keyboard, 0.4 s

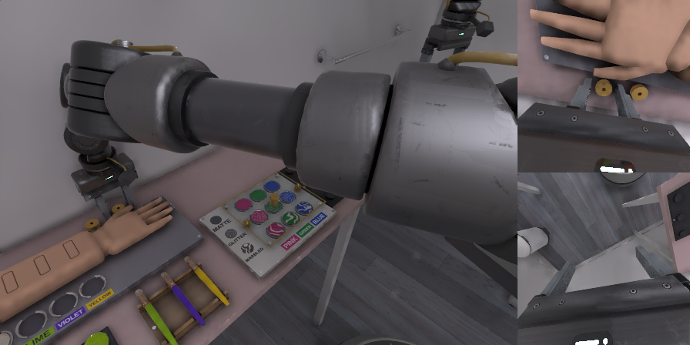R 472 292 784, 0 100 0, -89 0 -45, 110. L -309 506 486, 0 100 0, -72 0 -70, 43. Base. Camera 521, 1 63 78, 100 -2 0

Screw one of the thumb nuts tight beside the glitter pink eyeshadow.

L> r3 x24
